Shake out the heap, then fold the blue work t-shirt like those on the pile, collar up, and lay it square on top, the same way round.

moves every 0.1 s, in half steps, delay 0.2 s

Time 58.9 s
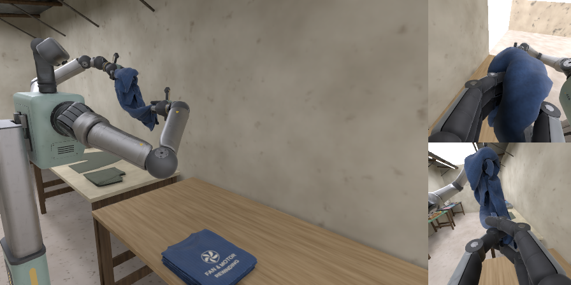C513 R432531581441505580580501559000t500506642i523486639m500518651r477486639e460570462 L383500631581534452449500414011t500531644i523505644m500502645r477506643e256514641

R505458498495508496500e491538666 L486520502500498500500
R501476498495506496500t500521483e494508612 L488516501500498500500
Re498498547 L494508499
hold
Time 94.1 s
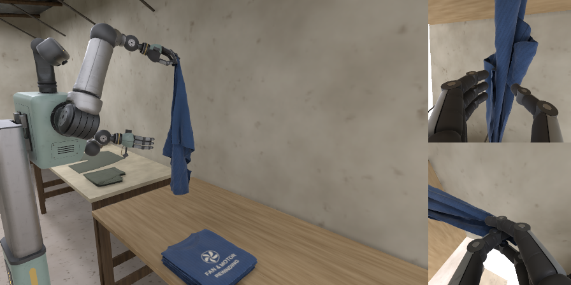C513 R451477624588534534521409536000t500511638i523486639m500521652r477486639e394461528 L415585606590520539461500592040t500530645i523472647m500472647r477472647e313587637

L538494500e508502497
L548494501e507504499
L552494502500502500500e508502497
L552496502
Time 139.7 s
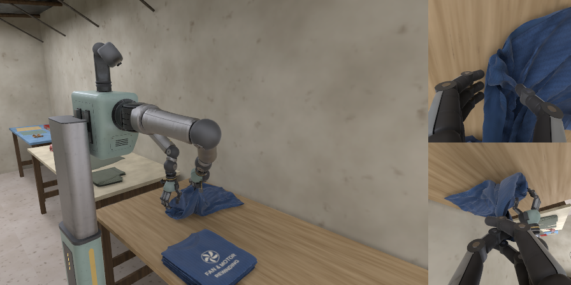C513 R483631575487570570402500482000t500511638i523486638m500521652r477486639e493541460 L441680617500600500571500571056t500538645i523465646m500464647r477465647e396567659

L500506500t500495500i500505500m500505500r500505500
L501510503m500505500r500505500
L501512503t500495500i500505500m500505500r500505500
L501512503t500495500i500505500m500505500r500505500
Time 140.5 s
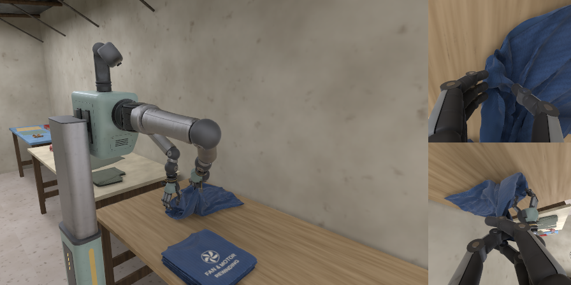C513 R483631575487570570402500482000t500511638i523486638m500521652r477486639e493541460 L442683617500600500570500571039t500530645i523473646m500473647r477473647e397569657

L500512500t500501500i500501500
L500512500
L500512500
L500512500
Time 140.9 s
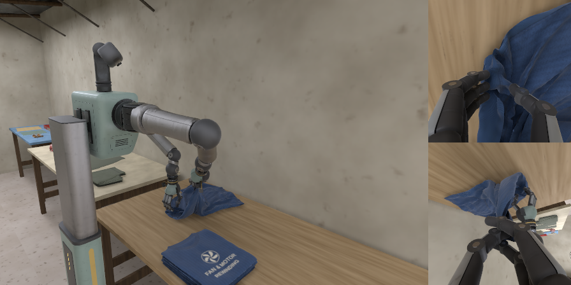C513 R483631575487570570402500482000t500511638i523486638m500521652r477486639e493541460 L443686618499600500570501571035t500527644i523474646m500474647r477475647e397570656

L500512500
L500512500
L498512499
L498512499
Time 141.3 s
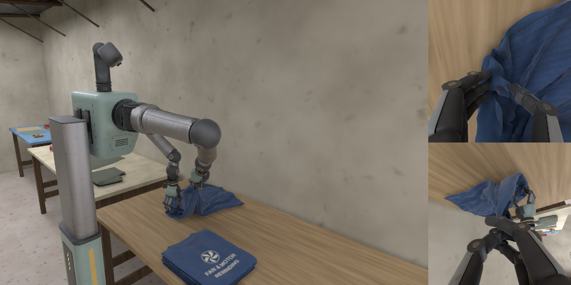C513 R483631575487570570402500482000t500512637i523486638m500521652r477486639e493541460 L443688618499600500570501571036t500528644i523474646m500474647r477474647e398572655

L497514501
L497514501
L497512501
L498512499
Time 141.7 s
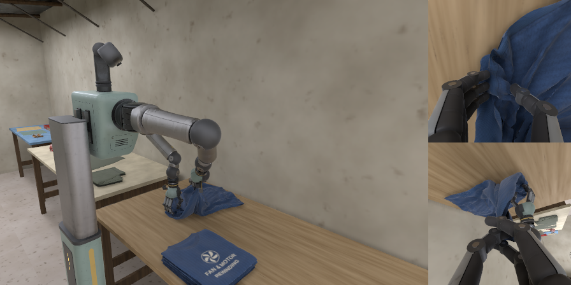C513 R483631575487570570402500482000t500511638i523486638m500521652r477486639e493541460 L443691618499600500571501571036t500528644i523474646m500474647r477474647e398573654

L498514499
L498512499
L497498501i500499501
L497498501
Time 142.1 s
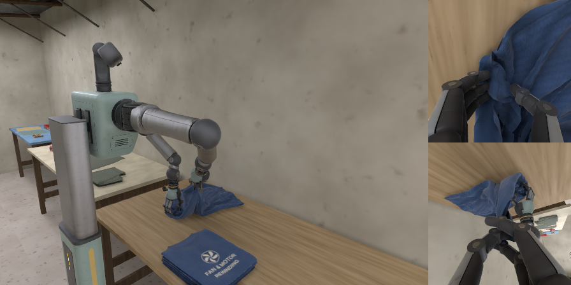C513 R483631575487570570402500482000t500512638i523486638m500521652r477486639e493541460 L443692617499600500570501571036t500528644i523475646m500475646r477474647e398574653

hold
hold
hold
hold
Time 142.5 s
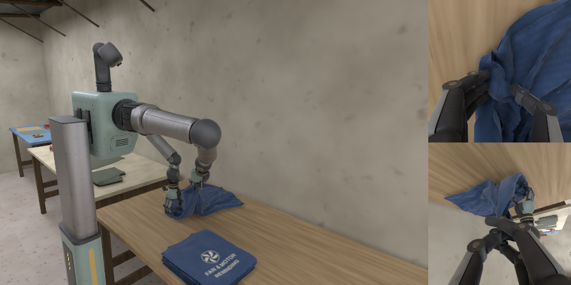C513 R483632575487570570402500482000t500512637i523486638m500521652r477486639e493541460 L443692618499600500570501571036t500528644i523474647m500474646r477474647e398574653

Li500501500m500501500r500502500
Lt500496500i500503500m500504500r500504500
Lt500490498i500506499m500505499r500506499
Lt500478492i500512496m500512497r500512496
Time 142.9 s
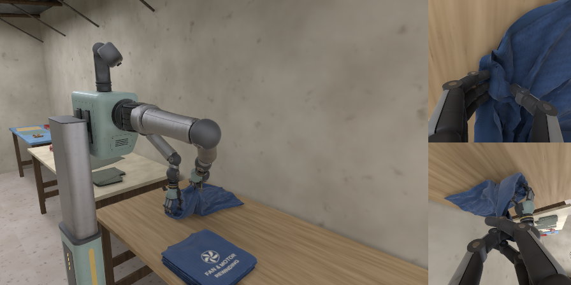C513 R483631575487570570402500482000t500511638i523486638m500521652r477486639e493541460 L443692618499600500570501571035t500527644i523475647m500475646r477476647e398574653

Lt500469485i500518494m500517494r500518494
Lt500474487i500516495m500516495r500516495
Lt500483492i500512497m500512497r500512497
Lt500486494i500509498m500513496r500510497
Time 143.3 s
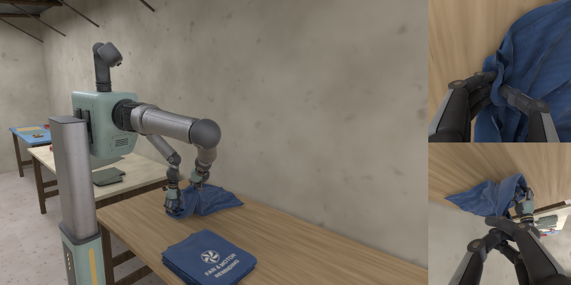C513 R483631575487570570402500482000t500512638i523486638m500521652r477486639e493541460 L443692618499600500570501571002t500506637i523490642m500485644r477490643e398574653

Lm500515496
Lt500485493i500508498m500516495r500510497
Lt500484492m500517495
Li500508497m500518493r500510496
Lt500483490i500508497m500519493r500511496
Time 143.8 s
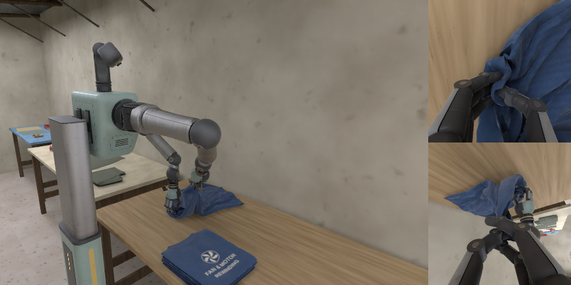C513 R483631575487570570402500482000t500512637i523486638m500521652r477486639e493541460 L443692618499600500570501571003t500505639i523495643m500484646r477492644e398574653

Lt500482490i500508497
hold
Lt500482489i500507497m500520492r500511495
Lt500482489i500507497
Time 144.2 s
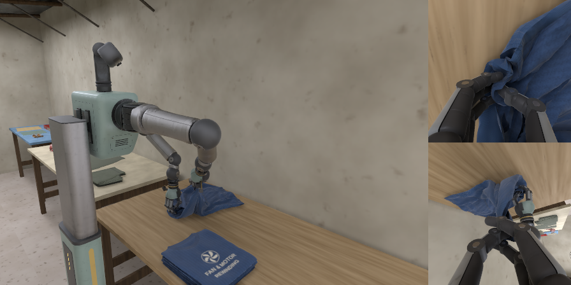C513 R483631575487570570402500482000t500511638i523486638m500521652r477486639e493541460 L443692618499600500570501571002t500504639i523497643m500484647r477494644e398574653

Lm500521492
Lt500481489
Lr500512495
hold
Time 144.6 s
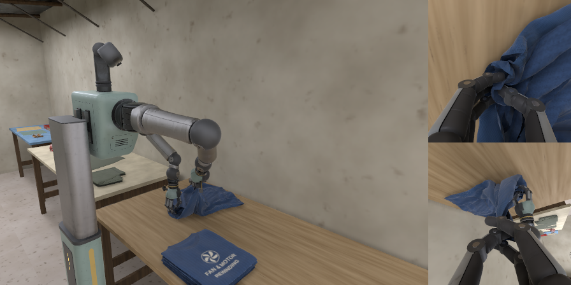C513 R483631575487570570402500482000t500512637i523486638m500521652r477486639e493541460 L443692618499600500570501571002t500504640i523501641m500484647r477494644e398574653

L492494503499498497500t500481488i500504498m500522491
L486484507498498495500
L479470512496496489500r500513494
L473458516495494487500t500481488
L470456517493494486500
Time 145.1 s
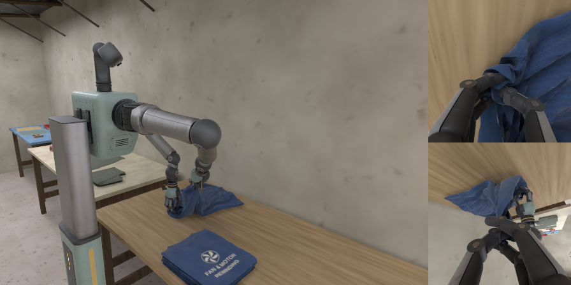C513 R484632575487570570402500482000t500511638i523486638m500521652r477486639e493541460 L442689618502600499570500572002t500504640i523503640m500484647r477494645e393572659

L470456517493494486500
L469454519493494486500
L469456519493494488500
L468458520491494487500
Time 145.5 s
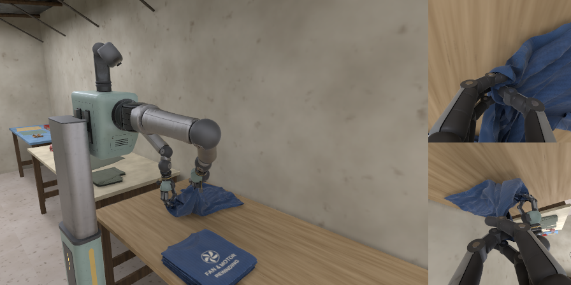C513 R483631575487570570402500482000t500512638i523486638m500521652r477486639e493541460 L436679623513599495566495575002t500504640i523504640m500484647r477495644e380566670

L466460520491494487500
L466460520493492488500
L466460520493492488500e426472527
L466460520491492487500
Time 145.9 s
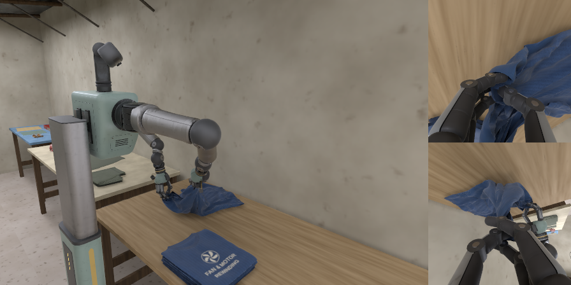C513 R483631575487570570402500482000t500512637i523486638m500521652r477486639e493541460 L430670627523597490562494578002t500504640i523504640m500484647r477495644e364561678

L466462520491494487500t500481488i500501500m500523491
L472468518493494490500
L479478512496496494500
L489490506497498496500
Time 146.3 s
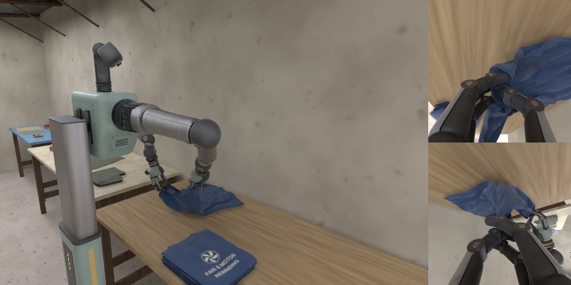C513 R483631575487570570402500482000t500511638i523486638m500521652r477486639e493541460 L423661631532594486557493582002t500503640i523505640m500484647r477495644e347556683

L495498502
hold
hold
hold
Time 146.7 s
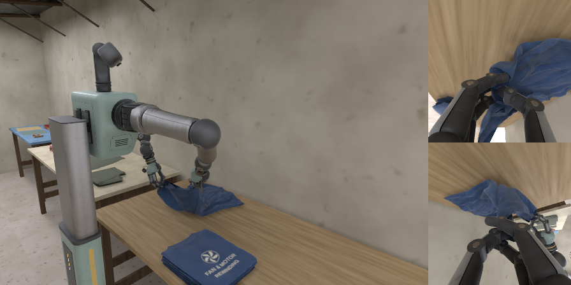C513 R483631575487570570402500482000t500512637i523486638m500521652r477486639e493541460 L421659633534593484556493583002t500503640i523505640m500484647r477495645e343555683

hold
hold
L496504500
hold
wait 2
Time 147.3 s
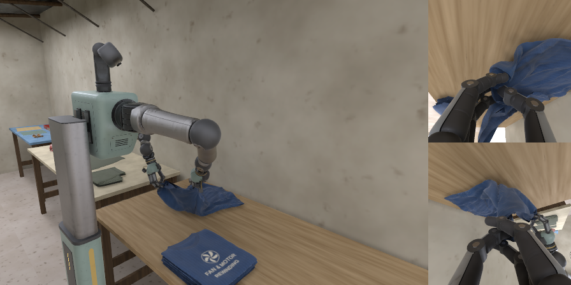C513 R483631575487570570402500482000t500511638i523486638m500521652r477486639e493541460 L421659633534593484556493583002t500503640i523505640m500484647r477495645e343555683

hold
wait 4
L495490502499496497500
L492476507496494494500
L487462514493492492500
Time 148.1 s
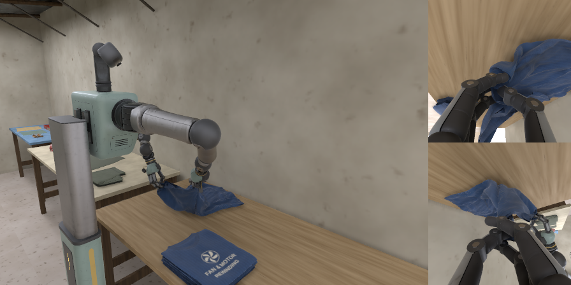C513 R483631575487570570402500482000t500512637i523486638m500521652r477486639e493541460 L421659633534593484556493583002t500503640i523505640m500484647r477495645e342555683

L483454518491488491500
L481452517492488489500
L481450517492488489500
L483450518492488489500t500481488i500501500
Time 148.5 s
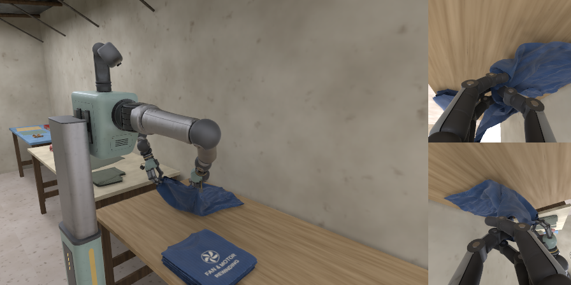C513 R483631575487570570402500482000t500511638i523486638m500521652r477486639e493541460 L418650636541590482549495587002t500503640i523505640m500484648r477494645e329551683

L483450518492486489500e438472486
L481450517491486491500
L481450517491488491500t500480488
L484462515493492492500
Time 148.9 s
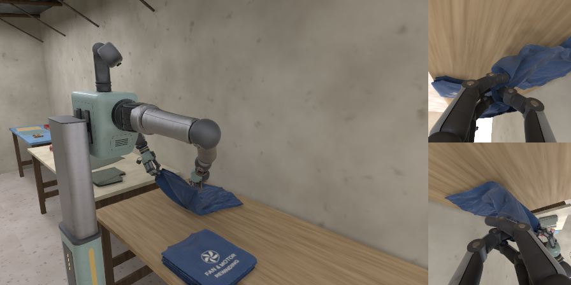C513 R483631575487570570402500482000t500512638i523486638m500521652r477486639e493541460 L415639640549585481540497592002t500503640i523506640m500484648r477494645e315545680

L489472510494494493500m500524491r500514493
L495486506497496496500t500480487m500525490
L497496501i500501500r500516493
hold
